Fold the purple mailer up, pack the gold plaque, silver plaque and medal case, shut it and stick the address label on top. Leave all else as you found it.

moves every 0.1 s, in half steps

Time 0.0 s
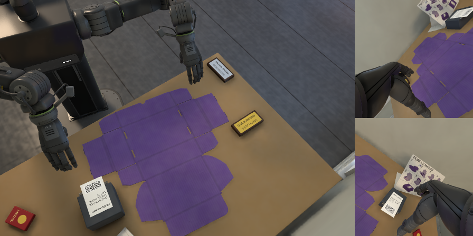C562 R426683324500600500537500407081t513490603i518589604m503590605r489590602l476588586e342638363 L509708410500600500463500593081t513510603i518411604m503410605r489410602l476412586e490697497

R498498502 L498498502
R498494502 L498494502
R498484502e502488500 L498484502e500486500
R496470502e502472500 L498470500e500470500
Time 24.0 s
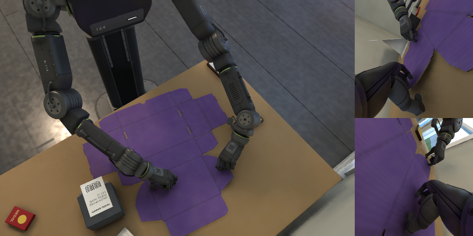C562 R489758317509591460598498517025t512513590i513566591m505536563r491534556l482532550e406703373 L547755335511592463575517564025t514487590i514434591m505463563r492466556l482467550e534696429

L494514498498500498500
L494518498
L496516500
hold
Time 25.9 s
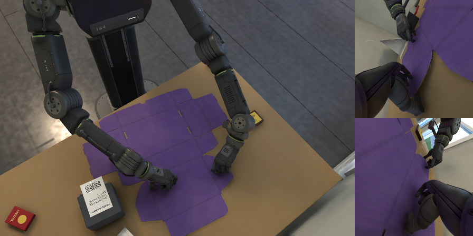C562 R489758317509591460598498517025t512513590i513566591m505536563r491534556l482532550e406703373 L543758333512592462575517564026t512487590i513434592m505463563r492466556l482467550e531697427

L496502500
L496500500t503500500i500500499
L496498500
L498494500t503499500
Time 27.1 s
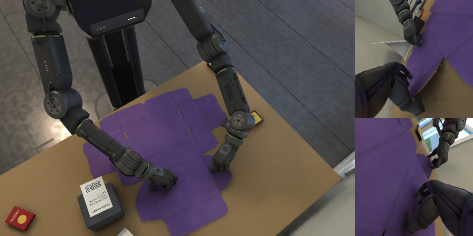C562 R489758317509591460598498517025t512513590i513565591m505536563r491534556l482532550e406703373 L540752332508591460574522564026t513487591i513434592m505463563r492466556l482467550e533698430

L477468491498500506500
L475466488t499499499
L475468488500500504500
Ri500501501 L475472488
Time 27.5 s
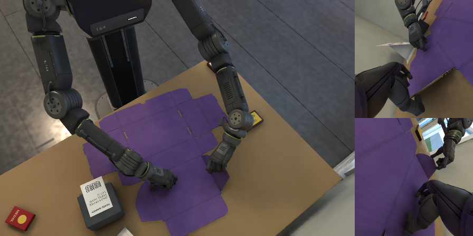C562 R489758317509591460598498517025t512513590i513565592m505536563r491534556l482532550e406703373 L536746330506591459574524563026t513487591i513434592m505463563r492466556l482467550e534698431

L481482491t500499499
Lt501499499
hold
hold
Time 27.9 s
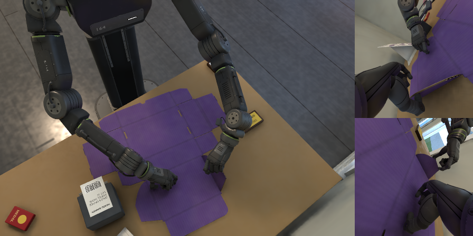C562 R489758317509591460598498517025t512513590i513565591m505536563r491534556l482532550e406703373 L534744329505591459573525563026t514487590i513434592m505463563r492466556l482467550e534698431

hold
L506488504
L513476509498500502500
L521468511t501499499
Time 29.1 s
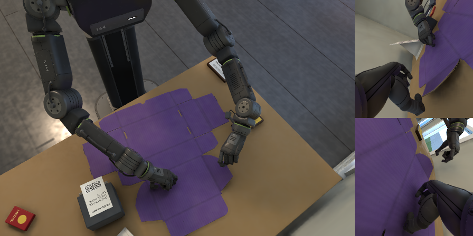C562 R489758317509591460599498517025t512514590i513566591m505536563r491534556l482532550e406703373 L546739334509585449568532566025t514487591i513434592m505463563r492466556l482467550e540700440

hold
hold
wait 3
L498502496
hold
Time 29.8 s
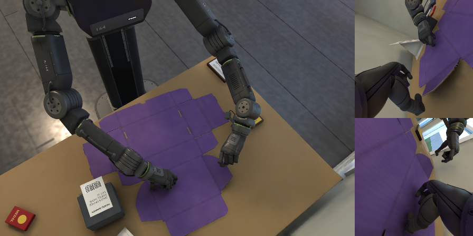C562 R489758317509591460599498517025t512513590i513566591m505536563r491534556l482532550e406703373 L546740333509585449568532566025t514487591i513434592m505463563r492466556l482467550e539701440

hold
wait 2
Rt505500502 Lt500501503i500498504m500500503
Lt501507510i501490511m499499517r500503509l500501503
Lt500516513i502482512m498482535r499491533l500500521
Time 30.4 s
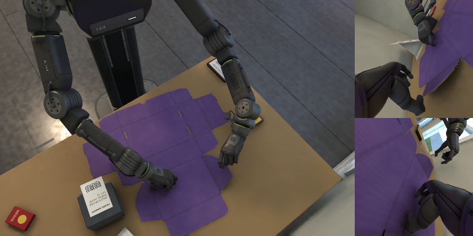C562 R489758317509591460599498517025t512513590i513566591m505536563r491534556l482532550e406703373 L546740333509585449568532566034t514491598i513426601m505464575r492469562l482468553e539701439

Lt500520509i503481507m498454537r496461545l497480538
Lt500515503i504489502m499455523r498445534l493450533
Lt499507499m500470506r499454512l492447513
Lt499503499m500484500r501481500l496466496
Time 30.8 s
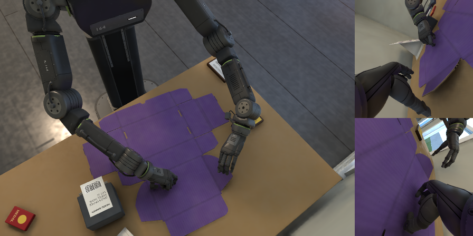C562 R489758317509591460599498517025t512513590i513566591m505536563r491534556l482532550e406703373 L546740333509585449568532566081t514509604i517412605m503419606r489418604l476425592e539701439

Lr501492498l501489495
Lr500496499l501496497
Li500498499
hold
Ri500500501
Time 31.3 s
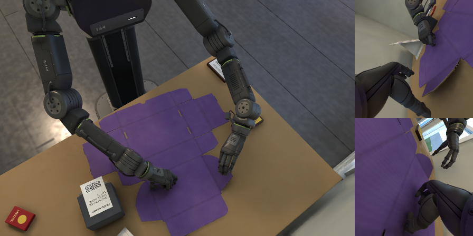C562 R489758317509591460599498517025t512513590i513566591m505536563r491534556l482532550e406703373 L546740333509585449568532566081t513510603i517414605m503410606r489410602l477415587e539701439

L500502502496502500500t500492501i500502500m500504500r500504500l500504502
L500504508486510499500t500486501i500507500m500510500r500509500l500509504
Rt505499502 L499508514474516498500t500485501i500509500m500511500r500512500l500511504
L499510518468522498500t499488500m500511500r500511500l500505502
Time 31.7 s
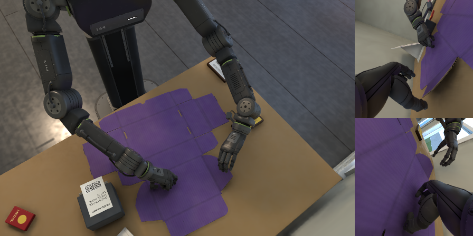C562 R489758317509591460599498517025t512513590i513566591m505536563r491534556l482532550e406703373 L546740334506580440572538558061t513496605i517424606m503420606r489421602l477427592e539703441

L499510520466522498500t499494500i500508499m500511500r500511500l500503500
L499510520464522498500t500493500i500501500m500501500r500505500l500498499
L499514516468520498500t500499500i500499500m500501500r500500499l500500499
L498526508478514497500i500502500m500503500r500502500l500501500
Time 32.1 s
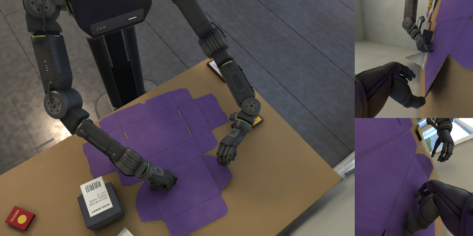C562 R489758317509591460599498517025t512513590i513565591m505536563r491534556l482532550e406703373 L546742337499567425579546540052t513490605i517426606m503426606r489427602l477427592e535707442

L498538498t500491499i500505499m500504499l500501500
L497546492t500501500i500499500m500501500r500501500
L493544490500500500500i500501500m500501500r500501500
L485530485m500501500
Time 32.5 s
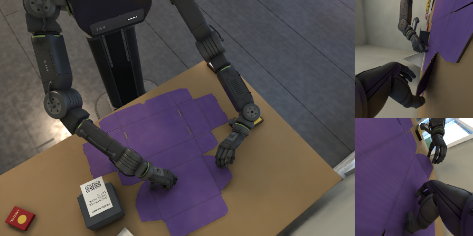C562 R489758317509591460599498517025t512513590i513565591m505536563r491534556l482532550e406703373 L545749336497564423580547537049t512490605i517429606m503429605r490429602l477428592e532705437

L477516483
L471506480
L471502484
hold
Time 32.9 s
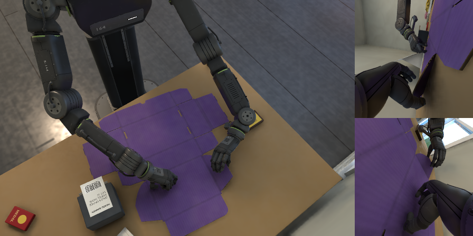C562 R489758317509591460599498517025t512513590i513565591m505536563r491534556l482532550e406703373 L540750333498564424580547537049t512491605i517430605m503430605r490430602l477428592e529705434

L490500495
hold
hold
L498498498t500499500i500501500m500501500r500501500l500501500
Rt505500502 L496498498t500495500i500505500m500505500r500505500l500505500
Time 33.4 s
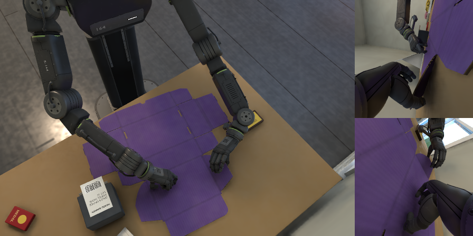C562 R489758317509591460599498517025t512513590i513565591m505536563r491534556l482532550e406703373 L540750333498564424580547537048t512491605i517431605m503430605r490430602l477429592e529705434

Ri500501501 L494496498
Rt505500503 L494496498t500495500i500505500m500505500r500505500l500505500
L494496498t500496500i500505500m500505500r500505500l500505500
L494496498t500496500i500505500m500505500r500505500l500505500
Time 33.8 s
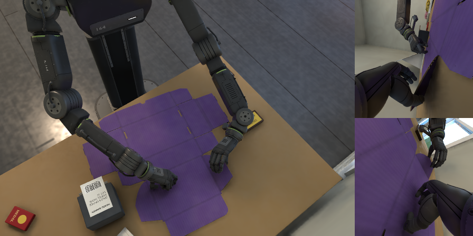C562 R489758317509591460599498517025t512514590i513566591m505536563r491534556l482532550e406703373 L539749332498564424580547537035t513485605i517438605m503437605r490437602l477436592e529706434

L494496498t500501500i500506500m500505500r500505500l500505500
L494496498i500506500m500505500r500505500l500505500
Li500506500m500505500r500505500l500505500
L496498498t500501500i500506500m500505500r500505500l500505500
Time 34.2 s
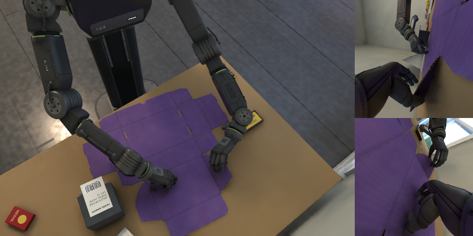C562 R489758317508591460599498517025t512514590i513566591m505536563r491534556l482532550e406703373 L538749332498564424580547537030t512487605i517445606m503443605r490444602l477442592e529706435

L496496498i500506500m500505500r500505500l500505500
L494496498i500506500m500505500r500505500l500505500
L494496498i500506500m500505500r500505500l500505500
Li500506500m500505500r500505500l500505500
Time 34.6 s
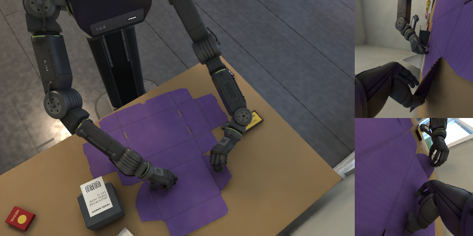C562 R489758317508591460599498517025t512514590i513566591m505536563r491534556l482532550e406703373 L537748332498564424580547537024t512488605i517452606m503450605r490450602l477448592e529707435

Li500506500m500505500r500505500l500505500
Li500505500m500505500r500505500l500505500
Li500504499m500505500r500505500l500505500
Lt500493500i500503499m500501500r500507500l500506500
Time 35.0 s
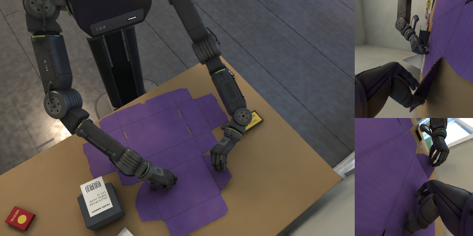C562 R489758317508591460599498517025t512514590i513566591m505536563r491534556l482532550e406703373 L537748332498564424580547537019t512488605i517458606m503455606r490455602l476454592e529707435

Lt501486498i500505498m500501499r500506500l500506500
Lt502478495i499509496m500502497
Ri500500501 Lt502476493i499511495m500504497
Rt505499502 Lt502482494
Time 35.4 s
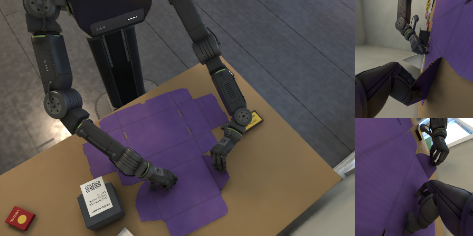C562 R489758317508591460599498517025t512513590i513566591m505536563r491534556l482532550e406703373 L537748332498564424580547537001t513474603i517462604m503458603r490461602l476460592e529707435

Lt502486496i499510495m500504499r500501500
L498500500i499512494m501504500
R491492513502500496500t503504501i501495501 Lt502486496m501504500
R484454529504498492500t502505500i501495500 Lt502483494i498513493
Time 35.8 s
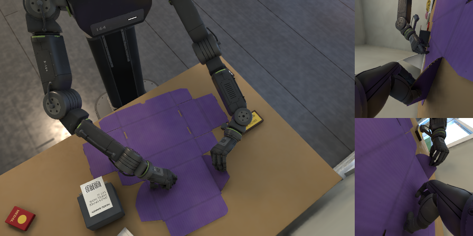C562 R489758318509592461598498517022t513515591i514563592m505536563r491534556l482532550e405703373 L537748331498565424580547537000t513474603i517463604m504463603r490462602l476460592e529707435

R479434549507506484500i501495500 Lt502482493i498513493m500502499
R474440561509518479500i501494500 Lt502480493m500503499
R472464570510530473500i500495500
R473478572510534471500t499501500i500495500
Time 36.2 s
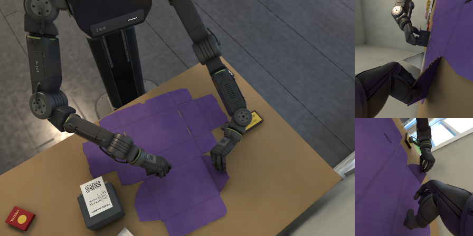C562 R485749328516592464599485506016t514518590i514557592m505536563r491534556l482532550e392708376 L537748331498565424580547537000t514473603i518462604m504463603r490462602l476460592e529707436

R475484573510536471500t500503500i500495500
R475486573510536471500t500504500i500495500
R475486573510536471500t501504500i501495500
R475484573510536471500t501504500i501495500
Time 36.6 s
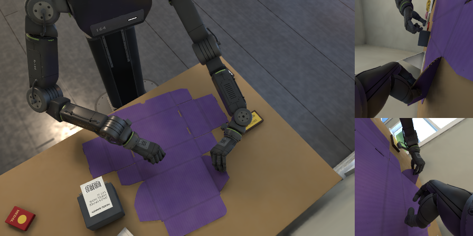C562 R481747338523591465595470487009t514522591i515552592m505536563r491534556l482532550e382717388 L537748331497565424580547537000t514473603i518462604m504463603r490462602l476460592e529707436

R473486574510536469500t501504500i501495500
R473490576508536468500t500504500i500495500
R471500584504536468500t500504500i501495500
R468510596500534466500t500503500i501495499
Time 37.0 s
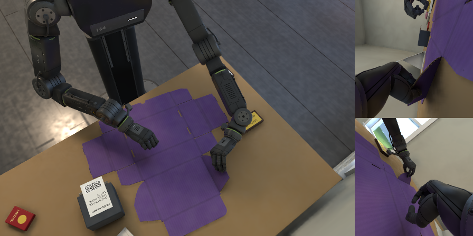C562 R477745353534587463581453464001t515527591i516545592m505536563r491534556l482532550e378726409 L537748331498565424580547537000t514473603i518462604m504463603r490462602l476460592e529707435

R467518606498534464500t500504500
R465522610496532464500t500504500
R465522612494532464500t500505500
R465524612494532464500t500505500
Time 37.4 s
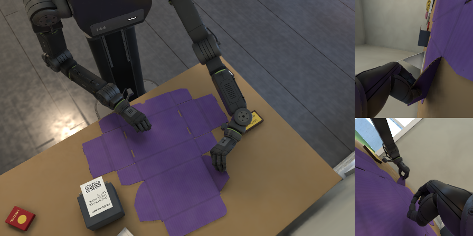C562 R471748371544577455561437452000t515532591i517542591m505536563r491534556l482532550e378729443 L537748331498564424580547537000t514473603i518462604m504463603r490462602l476460592e529707435

R470526590496526472500t500505500
R480528557497516484500t500501499m500500499
R490530525t500502498i500497498m500500498r500500498l500501499
R495532510t500502498m500500497l500501498 Lt500481493i497515492m500503498
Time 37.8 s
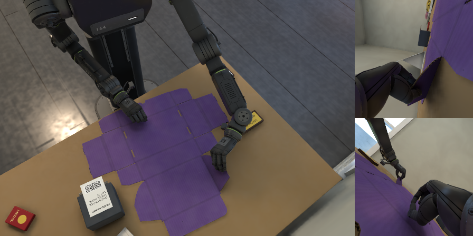C562 R469753381547572449550431448000t514533591i516542591m505536561r491534555l482533549e383724465 L537748331498564424580547537000t514473603i518462604m504463603r490462602l476460592e529707435

R496532506m500500497r500500497
R496530508m500500497l500500498
R496528506r500500498
Rr500501498
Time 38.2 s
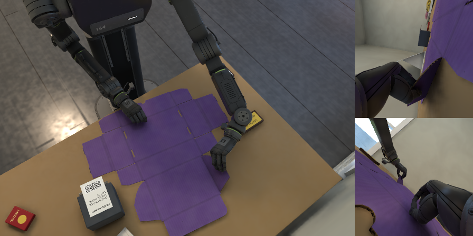C562 R468755382547572449549430448000t514538590i516545591m505537558r491534552l482533547e383723465 L537748332498564423580547537000t513474604i518463604m504463603r490462602l476460592e528706435

Rt501498499i501495499m500500499
R498522500t501497499i501495499
hold
Rt501496499i501495499
L498492502498502498500
Ri501496499 L489460511488508493500e518516535
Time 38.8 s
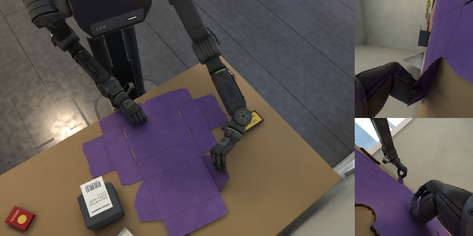C562 R468755382547573450550431447000t514538590i517546591m505537557r491535551l482533547e383723465 L537748332498564423580547537000t513474604i518463604m504463603r490462602l476460592e528707435

Rt501495499 L482426525477516487500e526524560
L475404543473522482500e533524576
L471398554473524478500e537518576
Rt501494500i500497500 L466404566479526477500
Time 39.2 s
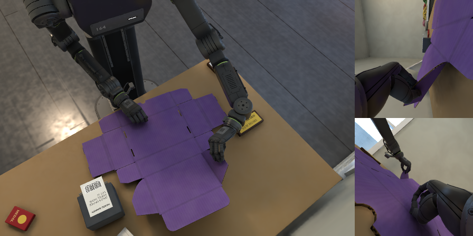C562 R468756382547573450550431447000t514539589i517546590m505537557r491535551l482533547e383723465 L535736336496555417586544525000t512474604i518463604m504463603r490462602l476460592e534710446

L461412576485528477500t503480493m499502500
L458424588492528475500
Rt500493500 L456436595494526472500
L452450601492522469500t504479492i498512493m501504498
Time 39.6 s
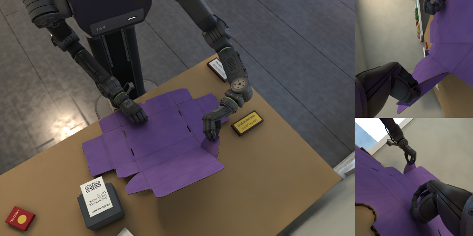C562 R468756382547573450550431447000t514539589i517546590m505537557r491535551l482533547e383723465 L528721349491549413594532508000t511474604i518464603m503463604r490462603l476460592e541710460

Ri500498501 L449462605490518467500t505479492r501503498
Rt500493500i500498501 L445476609490514467500e534480604
L445488609490510465500
Rt500492500 L445504609488506465500i498511494r500501500
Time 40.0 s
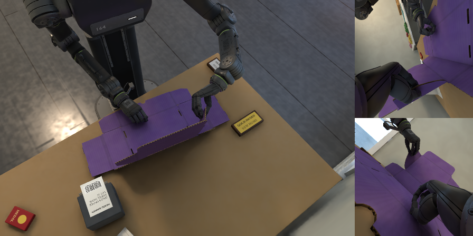C562 R468756382547573450550431447000t514539588i517546590m505537557r491535551l482533547e383723465 L519714369493545411599510497000t511474604i517465603m504463603r490463601l476460592e547707478

Ri500499501 L445518609486504465500
L445534605484500465500
L448546601480498465500
L450560593476496466500
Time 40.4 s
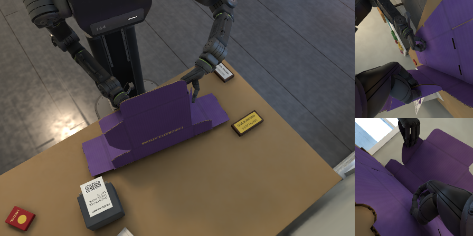C562 R468756382547572450550431447000t514539588i517546589m505537557r491535551l482533547e383724465 L510719387502537407599488498000t512474604i518465603m504463603r490462602l476460592e547702497

Rt500491501 L452570587472494466500
Ri500499502 L457582579472490468500
L462584570476488470500
Ri500500502 L471574552481488477500
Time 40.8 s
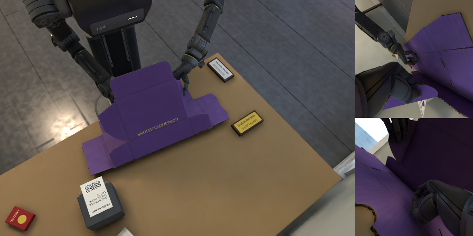C562 R468755382547572450550431447000t514538588i517546589m505537557r491535551l482533547e383724465 L504730400511522403596471505000t512474604i518464603m504463603r490462602l476460592e540701513

L480560535487490483500t505478491m500504497
L487550523493492488500
L489542517495492490500
Rt500491501 L491530511
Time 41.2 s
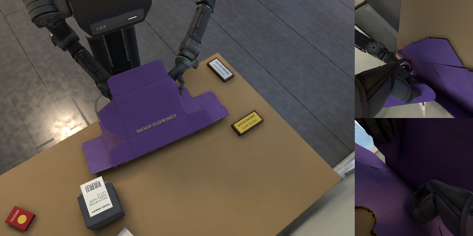C562 R468755382547573450550431447000t514538587i518546589m505537557r491535551l482533547e383723465 L501740406519511402591461514000t513474604i518464603m506463603r490463602l476460592e534703519

Rt500491501 L496518506
hold
hold
L500506498502500500500
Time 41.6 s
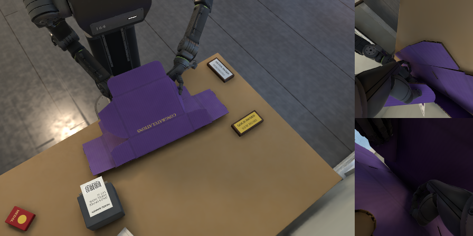C562 R468755382547573450550431447000t514537587i518546588m505537557r491535551l482533547e383723466 L500741407521510403591460515000t513474604i518464603m506463603r490463602l476460592e532704520

hold
hold
hold
Ri501502503
hold
